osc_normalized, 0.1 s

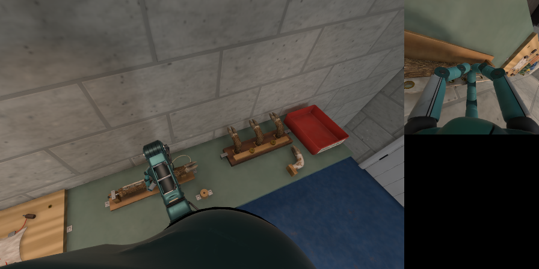R 310 319 98, -35 43 -83, -51 65 56, 4, tips 0 -12 153, 8 5 153, -8 5 153. Base. Head 17 54. Camera 100 22 860, 56 17 -81, 30 -96 0

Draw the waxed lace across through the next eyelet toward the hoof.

[0.000, 0.000, 0.000, 0.000, 0.000, 0.000, 1.00, 0.000, 0.000, 0.000, 0.000, 0.000, 0.000, 0.000, 0.000, 0.000, 0.000, 0.000, 0.000, 0.000, 0.000]
